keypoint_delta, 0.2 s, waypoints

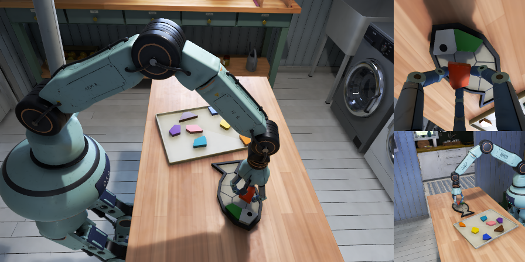R 194 743 504, -1 100 1, -50 -1 86, 45, tips 0 -30 146, 27 15 147, -26 15 146. Base. Camera 1604, 2 69 73, 100 -3 0

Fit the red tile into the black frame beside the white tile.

R518505480500499515501500480t500510497i489492496m510494496 B500499500
